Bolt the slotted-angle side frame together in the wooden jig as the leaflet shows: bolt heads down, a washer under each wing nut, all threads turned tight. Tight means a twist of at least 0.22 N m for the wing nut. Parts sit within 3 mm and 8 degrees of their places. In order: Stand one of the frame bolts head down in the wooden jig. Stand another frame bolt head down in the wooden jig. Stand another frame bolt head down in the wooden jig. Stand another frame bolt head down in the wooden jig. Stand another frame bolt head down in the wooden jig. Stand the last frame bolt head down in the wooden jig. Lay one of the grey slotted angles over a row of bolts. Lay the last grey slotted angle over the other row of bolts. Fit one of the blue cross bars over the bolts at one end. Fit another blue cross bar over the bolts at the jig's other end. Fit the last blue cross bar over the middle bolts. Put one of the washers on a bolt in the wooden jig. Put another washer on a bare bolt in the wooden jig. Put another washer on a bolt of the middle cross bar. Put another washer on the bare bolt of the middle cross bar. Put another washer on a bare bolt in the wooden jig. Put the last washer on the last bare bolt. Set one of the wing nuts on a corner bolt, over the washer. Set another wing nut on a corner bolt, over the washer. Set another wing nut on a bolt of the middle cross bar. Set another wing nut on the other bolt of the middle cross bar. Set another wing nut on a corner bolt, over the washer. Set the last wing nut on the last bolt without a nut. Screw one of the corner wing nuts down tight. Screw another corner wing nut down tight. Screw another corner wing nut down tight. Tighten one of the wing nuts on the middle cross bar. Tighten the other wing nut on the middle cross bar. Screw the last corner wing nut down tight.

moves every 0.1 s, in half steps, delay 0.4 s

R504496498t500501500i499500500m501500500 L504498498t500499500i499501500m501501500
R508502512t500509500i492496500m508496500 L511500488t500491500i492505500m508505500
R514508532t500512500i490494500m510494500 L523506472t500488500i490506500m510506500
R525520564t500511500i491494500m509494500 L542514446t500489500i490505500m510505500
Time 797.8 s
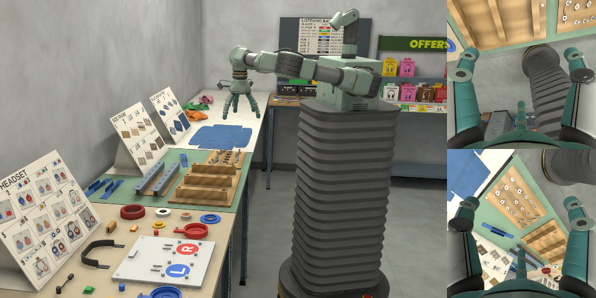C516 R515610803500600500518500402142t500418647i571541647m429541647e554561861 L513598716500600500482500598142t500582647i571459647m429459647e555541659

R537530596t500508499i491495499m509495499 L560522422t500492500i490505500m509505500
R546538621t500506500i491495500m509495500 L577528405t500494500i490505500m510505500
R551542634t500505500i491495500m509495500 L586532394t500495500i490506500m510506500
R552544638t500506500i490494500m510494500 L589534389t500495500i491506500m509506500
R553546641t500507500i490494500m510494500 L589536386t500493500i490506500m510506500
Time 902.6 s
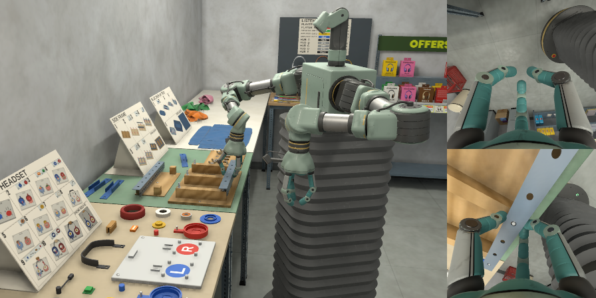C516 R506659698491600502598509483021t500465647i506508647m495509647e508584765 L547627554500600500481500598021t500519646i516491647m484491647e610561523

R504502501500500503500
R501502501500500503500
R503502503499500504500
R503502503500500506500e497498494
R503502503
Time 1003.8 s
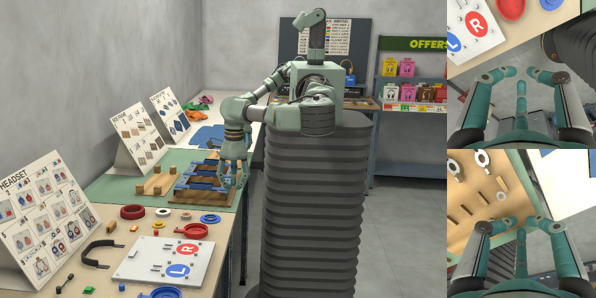C516 R524665818500600500593500535018t500483647i515509646m485509646e581567827 L503626584500600500507500600021t500519646i516491647m484491647e555561538

hold
hold
hold
R501496499t500499500
Rt500491503i508505503m492505503
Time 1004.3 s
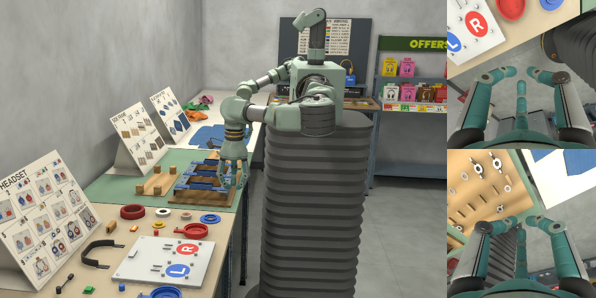C516 R524649818500600500593500535018t500483647i515509646m485509646e588562827 L503626584500600500507500600021t500519646i516491647m484491647e555561538

Rt500470506i526515506m474515506
R503498500t500452504i543525504m456526504
Rt500450498i547527497m453527497
Rt500464494i534519494m466519494
Rt500481494
Rt500492497i507504497
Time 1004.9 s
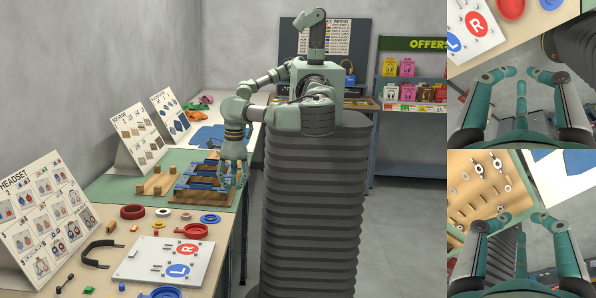C516 R524649818500600500593500536054t500464652i529517651m471517651e588561827 L503626584500600500507500600021t500519646i516491647m484491647e555561538

hold
hold
R499498499500498500500t500511501i494496500m506497500
R497500497500496500500t500515500i489494500m510494500
R493500496500494500500t500512500i490494500m510495500
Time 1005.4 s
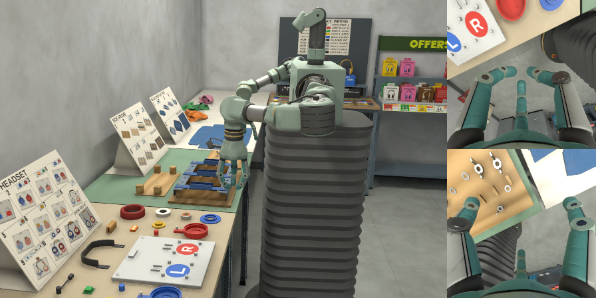C516 R524649819500600500593500535142t500418646i570540647m429540647e588561827 L503626584500600500507500600021t500519646i516491647m484491647e555561538

R493502496500494500500t500507499i491495499m509495499
R491502495500494500500t500505500i490495500m509495500
R491502495500492500500t500504500i490494500m509495500
R488502495500490500500t500505500i489494500m510494500
R487504493500490500500t500506500i490494500m510495500
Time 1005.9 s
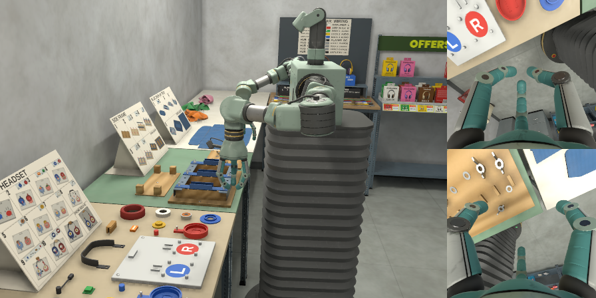C516 R523649818500600500593500538122t500432647i560534647m440535647e588562827 L503626584500600500507500600021t500519646i516491647m484491647e555561538

R486504492500488500500t500508500i490494500m510494500
R484504491500488500500t500508500i490494497m510494499
R481506491500486500500t500508500i490494494m510494496
R481506491500486500500t500508500i490494490m510494491
R480506492500484500500t500508500i489494489m512493487
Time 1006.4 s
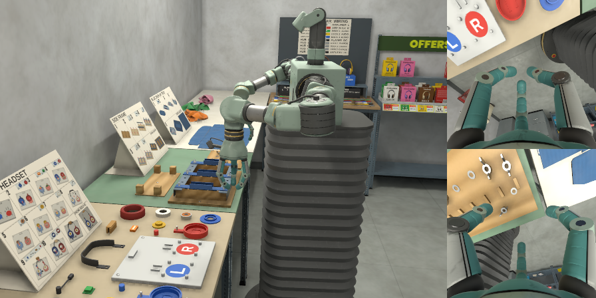C516 R520651817500600500590500544094t500440647i545526647m454527647e585563827 L503626584500600500507500600021t500519646i516491647m484491647e555561538

R478506491501484501500t500511495i490494492m510494490
R477508490501482501500t500512491i491495496m509495494
R475508488500482500500t500512488i492495498m509495498
R475510488500482500500t500512490i495497499m505497499
R474508487500482500500t500509495i495497500m505497500
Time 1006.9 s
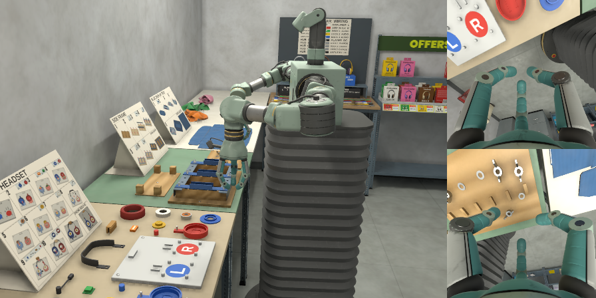C516 R516652815501600500584500554059t500453647i528516635m471517636e580566827 L503626584500600500507500600021t500519646i516491647m484491647e555561538

R474510487500480500500t500507498i496498500m504498500e467510497
R473510488499480501500t500505499e466508496
R474510490499480501500t500505500
R475510488500480500500t500505500m501499500
R475510488501480501500t500503499i498499499m502499499
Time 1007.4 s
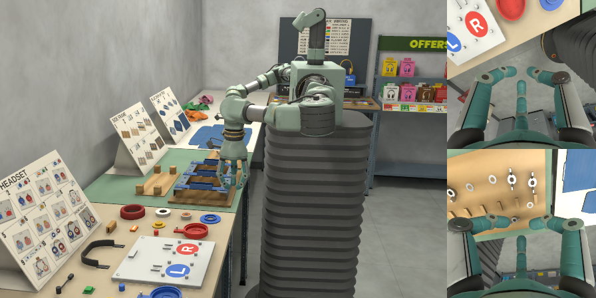C516 R510655813501600500576500565032t500472633i519511633m481511633e574569826 L503626584500600500507500600021t500519646i516491647m484491647e555561538

R475510488501482501500t500505498i494497497m506497497
R475512488500482500500t500501499i499499499m501499499
R475512488500482500500t500503499i497498498m504498498
R475512488500482500500t500500501i503502502m497501502
R477510490500482500500i503502502
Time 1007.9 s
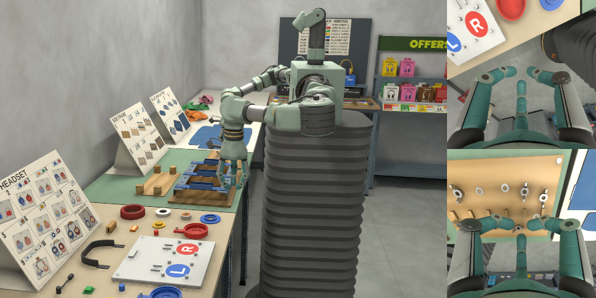C516 R504658810500600500565500576023t500479632i516509632m484509632e568571825 L503626584500600500507500600021t500519646i516491647m484491647e556561538

R478510491500484500500t500500501
R481510491500486500500
R483510492501486501500
R486508492501486501500
R486508492500488500500
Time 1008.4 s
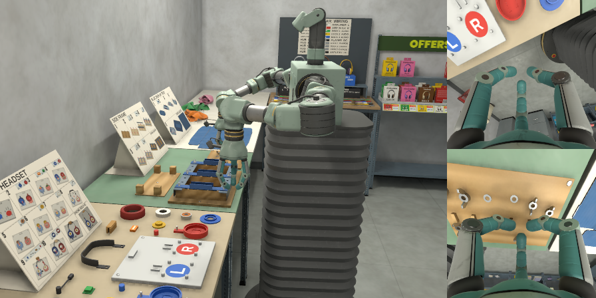C516 R498661808501600500553500585021t500481632i515509632m484509632e561574824 L503626584500600500507500600021t500519646i516491647m484491647e556561538

R486508495500490500500
R487506493499490501500
R488506495499490501500
R491504495500492500500
R493504496500494500500
